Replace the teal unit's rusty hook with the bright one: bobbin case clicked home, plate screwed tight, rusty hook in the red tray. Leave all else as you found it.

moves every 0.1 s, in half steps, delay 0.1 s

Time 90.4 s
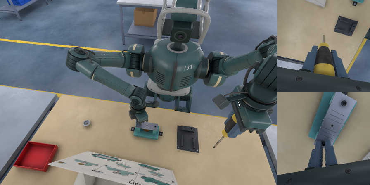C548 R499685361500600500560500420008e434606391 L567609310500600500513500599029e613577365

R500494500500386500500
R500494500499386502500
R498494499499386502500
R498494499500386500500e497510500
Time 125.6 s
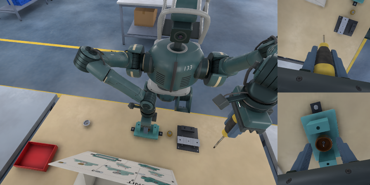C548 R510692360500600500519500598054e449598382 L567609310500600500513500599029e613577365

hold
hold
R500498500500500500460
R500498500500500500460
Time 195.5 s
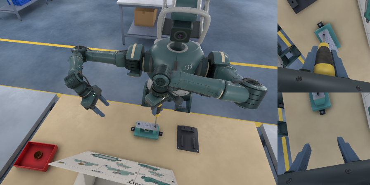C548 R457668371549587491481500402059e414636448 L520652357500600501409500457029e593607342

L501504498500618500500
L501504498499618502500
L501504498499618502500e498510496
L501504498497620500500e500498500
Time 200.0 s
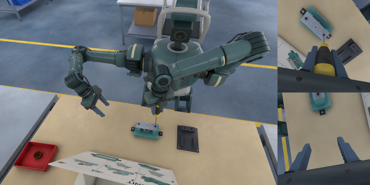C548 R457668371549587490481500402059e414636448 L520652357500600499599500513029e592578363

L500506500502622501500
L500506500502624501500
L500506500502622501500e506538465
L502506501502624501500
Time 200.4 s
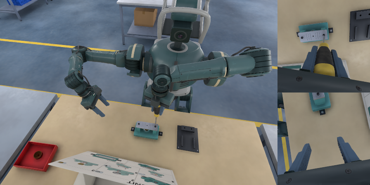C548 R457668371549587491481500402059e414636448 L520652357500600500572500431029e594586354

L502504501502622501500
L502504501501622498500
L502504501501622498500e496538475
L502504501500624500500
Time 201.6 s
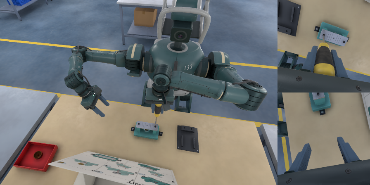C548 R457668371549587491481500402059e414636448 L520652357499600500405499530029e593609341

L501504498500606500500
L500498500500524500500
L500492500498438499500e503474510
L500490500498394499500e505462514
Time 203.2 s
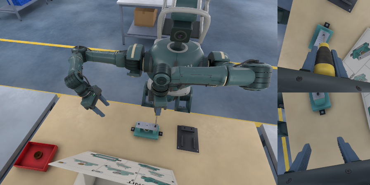C548 R457668371549587491481500402059e414636448 L520651357500600500524500403029e595589352

L500500500498386499500
L500498500498384499500
L500500500500384500500
L500500500500386500500
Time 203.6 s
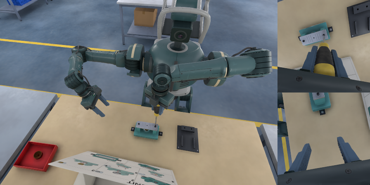C548 R457668371549587491481500402059e414636448 L520651357500600500589500454029e594581359

L500500500498386499500e487464545
L500500500498384499500
L500500500500384500500
L500502500500384500500
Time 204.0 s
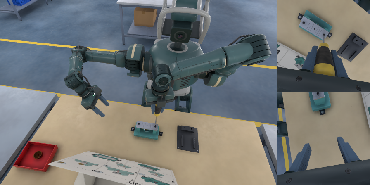C548 R457668371549587491481500402059e414636448 L520651357500600500593500536029e591574368

L500502500501394498500
L500500500498432499500
L500498500498474499500
L501500498500496500500
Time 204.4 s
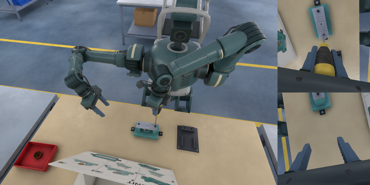C548 R457668371549587491481500402059e414636448 L520651357500600500555500583029e588571375

L501500498
L500500500500504500500
L500506500500520500500
L500512500502542501500
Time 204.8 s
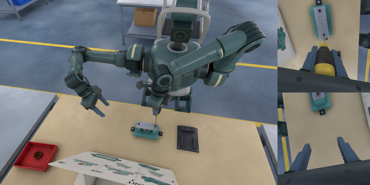C548 R457668371549587491481500402059e414636448 L520651357500600500557500582029e588571374

L500508500502576501500e512518467
L500506500502606501500e516526457
L500506500502618501500
L500506500502622501500
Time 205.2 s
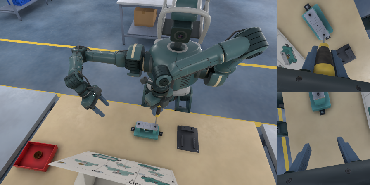C548 R457668371549587491481500402059e414636448 L520652357500600500594500535029e591576366

L502506501502624501500
L502506501502624501500
L502506501502624501500e509538460
L502506501502624501500
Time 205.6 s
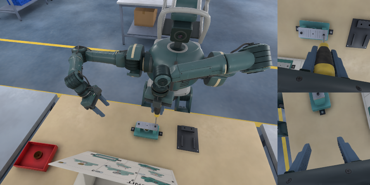C548 R457668371549587491481500402059e414636448 L520652357500600500586500449029e594584356

L502506501502622501500
L500506500503622500500
L500506500501622498500e498540472
L502506501500624500500
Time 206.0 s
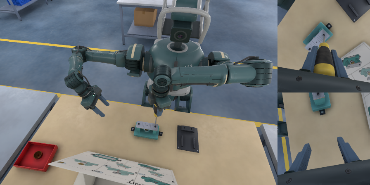C548 R457668371549587491481500402059e414636448 L520652357500600500514500401029e594593350

L502506501500622500500
L503506500500624500500e498536479
L501506498500622500500
L503506500500624500500
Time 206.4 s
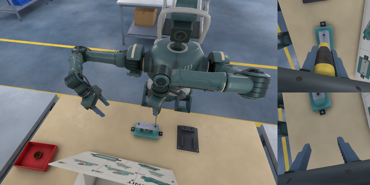C548 R457668371549587491481500402059e414636448 L520652357499600500431500427029e594600345

L501506498500622500500
L501506498500622500500e496532485
L501506498500622500500
L501506498500624500500
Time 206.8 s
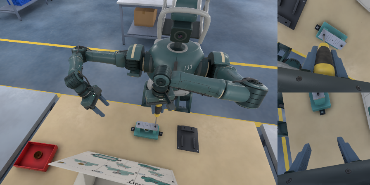C548 R457668371549587490481500402059e414636448 L520652357499600501400499507029e593607342

L501506498500624500500
L501504498500608500500
L500498500500526500500e500500500
L500492500498438499500
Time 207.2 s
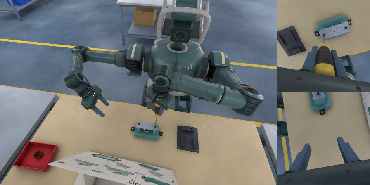C548 R457668371549587491481500402059e414636448 L520652357500600501434499575029e592612340

L499490502498394499500
L499494502500386500500
L500498500500384500500e508468513
L500500500501386498500
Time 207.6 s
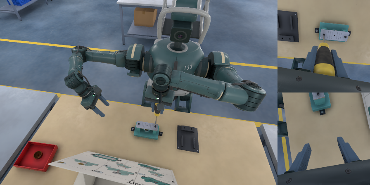C548 R457668371549587491481500402059e414636448 L520651357500600500401500510029e593605343

L500500500500386500500
L500500500500384500500
L500498500500386500500e503462520
L500498500498384499500
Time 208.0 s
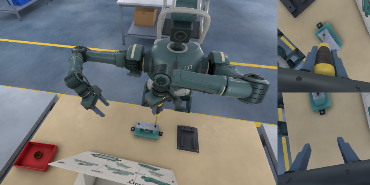C548 R457668371549587491481500402059e414636448 L520651357500600501426500432029e595598346

L500500500498384499500
L500500500500384500500
L498500499500384500500e500464524
L500500500501386498500
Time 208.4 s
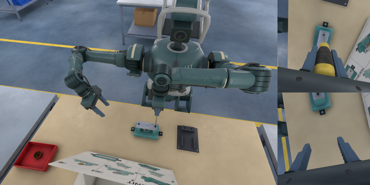C548 R457668371549587491481500402059e414636448 L520651357499600500503500400029e595591351

L500498500500386500500
L500498500498386499500e497462535
L500500500500386497500
L500500500500384500500
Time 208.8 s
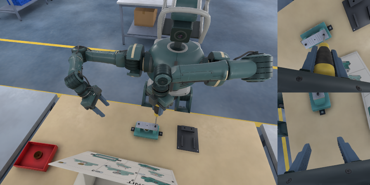C548 R457668371549587491481500402059e414636448 L520651357500600500576500436029e594583357

L498498499500384500500
L500500500500386500500e487462545
L500500500500386497500
L500500500500384497500
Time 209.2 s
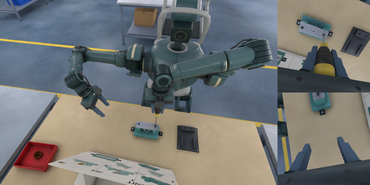C548 R457668371549587491481500402059e414636448 L520651357499600500599501514029e592576366

L500502500498384499500
L501502498498392499500
L502500501500432500500
L500500500500474500500
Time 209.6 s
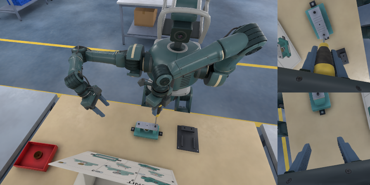C548 R457668371549587491481500402059e414636448 L520651357500600500559500581029e588571375

hold
hold
L500504500500520500500
L500510500500544500500
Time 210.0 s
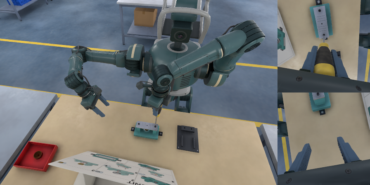C548 R457668371549587491481500402059e414636448 L520651357500600500556500583029e588571374

L500508500502576501500
L500506500502604501500
L499506502502618501500
L499506502502622501500e514534453
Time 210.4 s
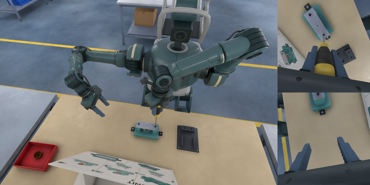C548 R457668371549587491481500402059e414636448 L520652357500600500594500535029e591576365

L500506500502622501500
L500506500502622501500
L500506500502622501500
L502506501502622501500
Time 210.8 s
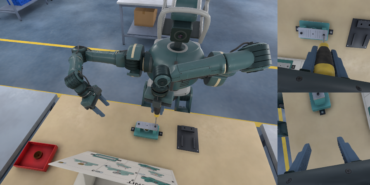C548 R457668371549587491481500402059e414636448 L520652357500600500586500449029e594584356

L502504501502624501500e505538466
L502504501502624501500
L500504500501624498500
L500504500501624498500
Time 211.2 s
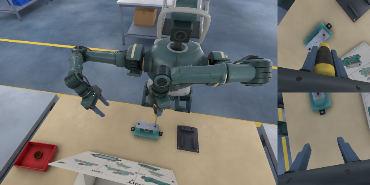C548 R457668371549587491481500402059e414636448 L520652357499600500514500401029e594592350

L502504501500624500500e499536477
L503504500502622501500
L503504500502622501500
L501504498500622500500
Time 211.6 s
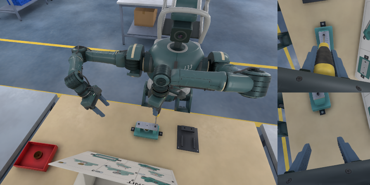C548 R457668371549587491481500402059e414636448 L520652357499600500431500427029e594600345

L500504500500622500500e495534484
L500504500500622500500
L500504500500622500500
L501504498500624500500e495530489
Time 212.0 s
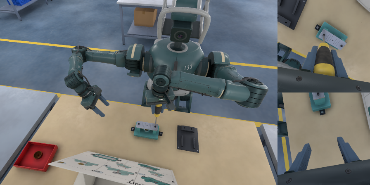C548 R457668371549587490481500402059e414636448 L520652357500600500400500497029e593605342

L501504498502624501500
L500504500500608500500
L500498500500526500500
L500492500500438500500
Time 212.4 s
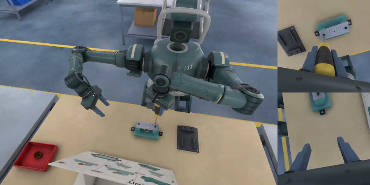C548 R457668371549587491481500402059e414636448 L520652357500600500434500575029e592612340

L500490500500394500500e506466512
L499494502500386500500e505462514
L499498502500386500500
L500500500500384500500
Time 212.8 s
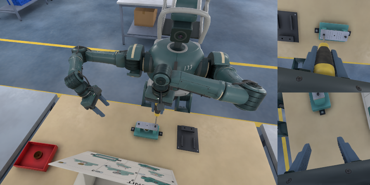C548 R457668371549587491481500402059e414636448 L520651357500600500400500510029e593605343

L500500500500386500500
L500498500500386500500e504466518
L500498500501384498500
L498498499500386500500
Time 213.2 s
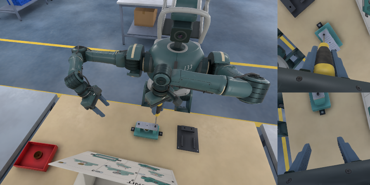C548 R457668371549587491481500402059e414636448 L520651357500600500427500432029e594598346

L498500499500386500500e502464521
L500500500500386500500
L500500500498384499500
L500500500500384497500
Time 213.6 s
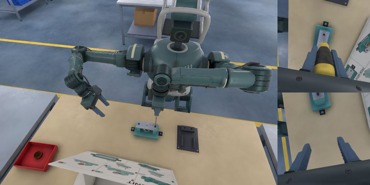C548 R457668371549587491481500402059e414636448 L520651357499600500502500400029e595591351

L498498499501386498500e496462532
L500498500500386500500
L500500500498384499500
L500500500498384499500
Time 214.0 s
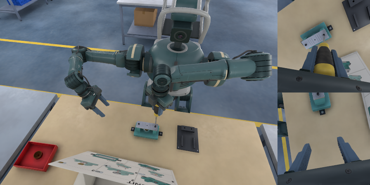C548 R457668371549587491481500402059e414636448 L520651357500600500576500435029e594583358

L498500499500384500500
L500500500500384500500
L501500498498386499500e486464547
L501500498500384497500
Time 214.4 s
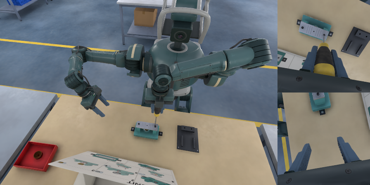C548 R457668371549587491481500402059e414636448 L520651357500600500599500515029e592576366

L500502500500384500500
L500502500500394500500
L502500501500434500500
L500500500500476500500
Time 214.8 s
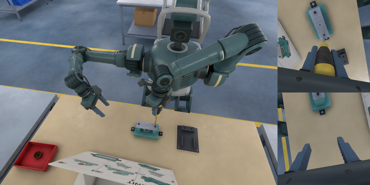C548 R457668371549587491481500402059e414636448 L520651357500600500559500581029e588571375

hold
hold
L502504501498520499500
L502510501500544497500
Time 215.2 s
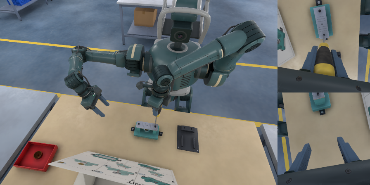C548 R457668371549587491481500402059e414636448 L520651357499600500556500583029e588571374

L500508500501576498500
L500506500502604501500e513526458
L500506500502620501500
L500506500502624501500
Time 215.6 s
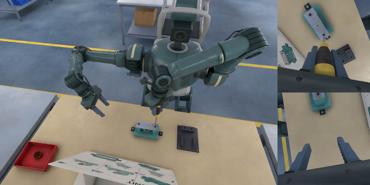C548 R457668371549587491481500402059e414636448 L520652357500600500594500535029e591576366

L500506500503622500500
L500506500503622500500
L502506501503622500500e508538459
L502506501502624501500
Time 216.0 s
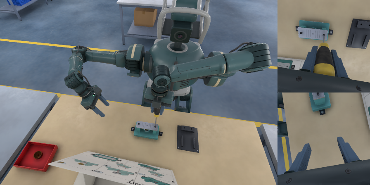C548 R457668371549587491481500402059e414636448 L520652357500600500586500449029e593584357

L502506501503622500500
L502506501503622500500
L502504501503622500500e501538471
L502504501501624498500
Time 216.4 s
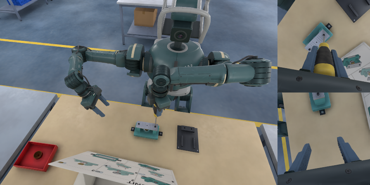C548 R457668371549587491481500402059e414636448 L520652357500600500515500401029e594592350

L502504501501624498500
L503504500501622498500
L503504500503622500500e500536480
L503504500502622501500
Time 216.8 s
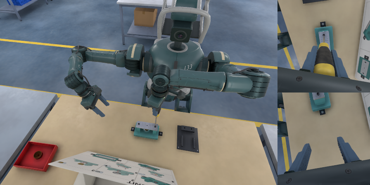C548 R457668371549587491481500402059e414636448 L520652357500600500440500420029e594598346

L503504500500624500500
L503504500501624498500
L501504498501622498500e494530488
L501504498501622498500
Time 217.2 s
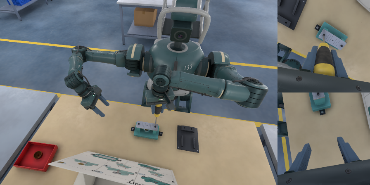C548 R457668371549587491481500402059e414636448 L520652357500600500400500508029e593607342

L501504498500622500500
L500504500500606500500
L500498500500526500500
L500492500498440499500e504476508
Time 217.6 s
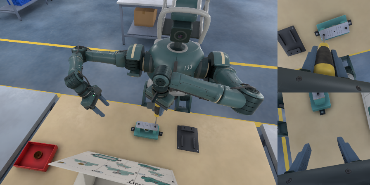C548 R457668371549587491481500402059e414636448 L520652357500600500434500575029e592612340

L500490500498394499500e508464513
L500494500498386499500e506468512
L500498500500384500500
L500500500500386500500
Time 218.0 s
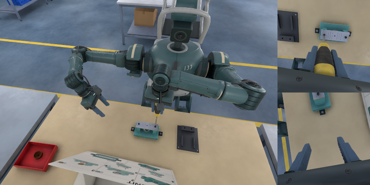C548 R457668371549587491481500402059e414636448 L520651357501600500400501509029e593605343

L499500502500386500500e505466516
L499500502500386500500
L500500500498384499500
L500500500498384499500
